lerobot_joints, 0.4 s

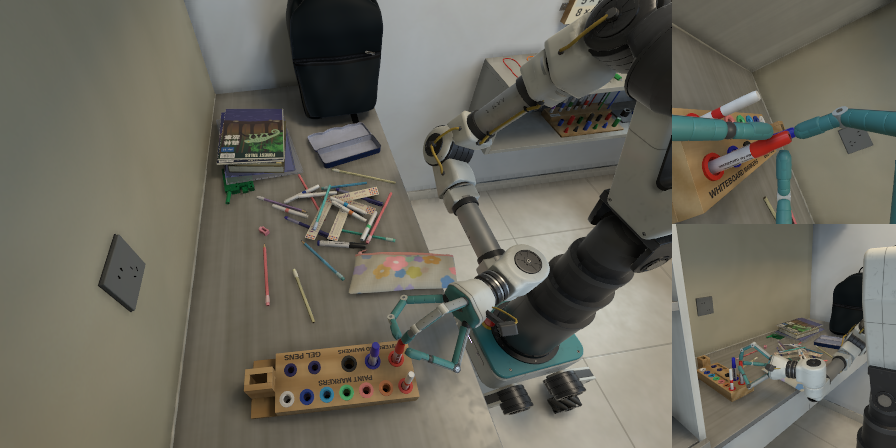R joints 32 27 -92 111 -62 -73 151, 509 90 121, 96 28 -3, 25 -78 57, 24, tips 0 -18 167, 16 9 167, -16 9 167. Torso joints 308. Base. Camera 622 250 697, -12 -60 -79, -97 23 -3
{"j1.pos": 32.1, "j2.pos": 26.8, "j3.pos": -92.1, "j4.pos": 111.3, "j5.pos": -62.5, "j6.pos": -72.8, "j7.pos": 150.6, "grip.pos": 14, "thumb_x.pos": 0.0, "thumb_y.pos": -18.4, "thumb_z.pos": 166.9, "index_x.pos": 15.8, "index_y.pos": 8.8, "index_z.pos": 167.0, "middle_x.pos": -16.2, "middle_y.pos": 9.2, "middle_z.pos": 167.3, "t1.pos": 308.5, "forward.pos": 0.0, "left.pos": 0.0, "turn_left.pos": 0.0}

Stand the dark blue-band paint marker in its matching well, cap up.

{"j1.pos": 30.4, "j2.pos": 27.9, "j3.pos": -92.8, "j4.pos": 114.2, "j5.pos": -64.2, "j6.pos": -74.3, "j7.pos": 149.0, "grip.pos": 14, "thumb_x.pos": 0.0, "thumb_y.pos": -18.1, "thumb_z.pos": 166.9, "index_x.pos": 15.8, "index_y.pos": 8.9, "index_z.pos": 166.9, "middle_x.pos": -15.9, "middle_y.pos": 9.0, "middle_z.pos": 167.2, "t1.pos": 308.5, "forward.pos": 0.2, "left.pos": 0.0, "turn_left.pos": 0.0}
